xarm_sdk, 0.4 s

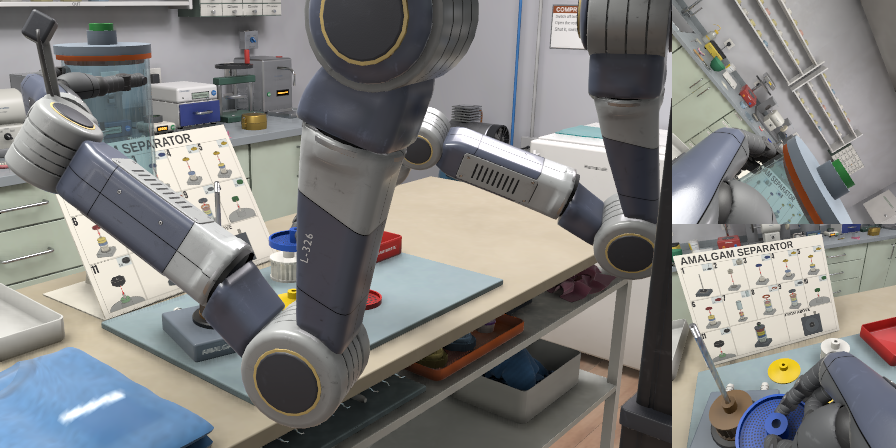R 505 -102 190, 34 55 -76, 85 -53 0, 8, tips 15 30 124, 16 60 126, 7 46 63, -10 42 56, -22 42 51. L 559 175 426, 34 -93 12, -94 -34 0, 94, tips 15 7 124, 20 -101 125, 4 -102 126, -13 -102 122, -28 -103 103. Base. Camera -280 663 515, 65 -70 -28, -73 -68 0
right.set_servo_cartesian([504.7, -102.5, 189.6, -179.9, -40.2, 57.8])
right.set_gripper_position(72)
right.move_thumb(14.8, 29.7, 124.0)
right.move_index(15.8, 60.1, 125.7)
right.move_middle(6.7, 45.5, 62.8)
right.move_ring(-10.4, 42.3, 55.8)
right.move_little(-22.0, 42.0, 51.1)
left.set_servo_cartesian([559.5, 174.6, 425.8, -0.5, -83.3, 110.6])
left.set_gripper_position(830)
left.move_thumb(14.6, 7.0, 124.5)
left.move_index(20.3, -101.3, 125.4)
left.move_middle(3.9, -102.3, 125.9)
left.move_ring(-13.0, -102.2, 121.7)
left.move_little(-28.0, -103.2, 102.9)
base.move(0.0, 0.0, 0.0)

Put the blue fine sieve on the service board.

right.set_servo_cartesian([477.9, -121.0, 105.7, -179.9, -39.7, 54.5])
right.set_gripper_position(0)
right.move_thumb(16.8, 43.3, 120.0)
right.move_index(18.4, 45.5, 120.7)
right.move_middle(6.6, 44.8, 63.5)
right.move_ring(-10.6, 42.6, 55.5)
right.move_little(-21.6, 42.0, 51.0)
left.set_servo_cartesian([559.2, 173.8, 426.7, -0.9, -83.3, 111.0])
left.set_gripper_position(702)
left.move_thumb(17.5, -30.8, 126.4)
left.move_index(20.3, -82.1, 128.4)
left.move_middle(4.7, -89.1, 126.7)
left.move_ring(-12.7, -97.9, 122.7)
left.move_little(-27.6, -103.8, 102.7)
base.move(-0.1, 0.0, 0.0)
